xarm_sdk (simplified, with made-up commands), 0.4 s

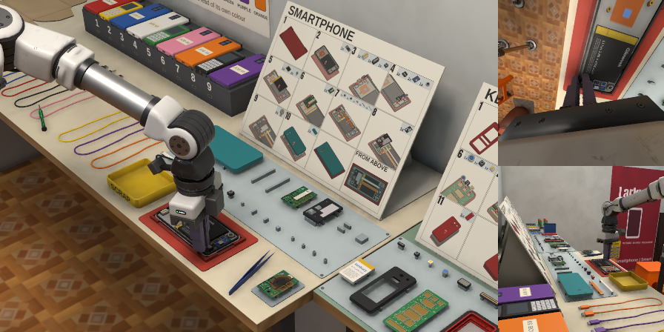R 631 -142 24, 1 0 -100, 98 20 1, 7. Camera -232 -897 949, 67 49 -56, 57 -82 -5
arm.set_servo_cartesian([631.0, -142.2, 24.3, 179.6, -0.1, 101.7])
arm.set_gripper_position(56)

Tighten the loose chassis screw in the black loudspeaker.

arm.set_servo_cartesian([626.6, -145.5, 25.3, 180.0, 0.2, 147.4])
arm.set_gripper_position(67)
